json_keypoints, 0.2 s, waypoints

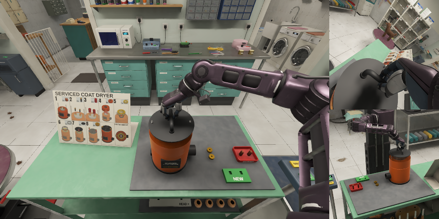R 487 -62 302, 0 -2 -100, 10 99 -2, 9, tips 12 29 104, 20 50 105, 5 51 105, -9 36 47, -18 35 43. Base. Camera 135 -9 653, 75 -6 -66, -8 -100 0
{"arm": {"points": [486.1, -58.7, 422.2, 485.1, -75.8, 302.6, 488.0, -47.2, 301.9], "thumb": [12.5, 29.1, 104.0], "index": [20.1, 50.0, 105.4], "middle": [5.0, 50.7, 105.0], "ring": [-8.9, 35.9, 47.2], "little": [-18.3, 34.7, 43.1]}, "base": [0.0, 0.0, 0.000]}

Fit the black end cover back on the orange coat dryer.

{"arm": {"points": [487.2, -58.9, 428.2, 485.5, -71.5, 308.5, 487.5, -51.6, 308.0], "thumb": [15.5, 45.1, 98.0], "index": [19.0, 40.0, 102.4], "middle": [5.2, 42.8, 101.5], "ring": [-9.1, 36.1, 47.1], "little": [-17.8, 34.0, 43.8]}, "base": [-0.1, 0.0, 0.000]}
